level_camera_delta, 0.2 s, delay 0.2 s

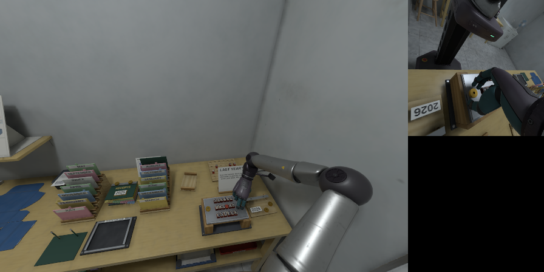R 198 675 410, -3 100 -2, -54 -3 -84, 35, tips 15 22 124, 24 72 125, 6 71 125, -10 41 60, -22 40 54. Base. Camera 785, 0 54 84, 100 0 0

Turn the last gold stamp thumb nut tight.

R499496500502458501501t500499500i500500500m500500500r500499505l500499504 B500500500
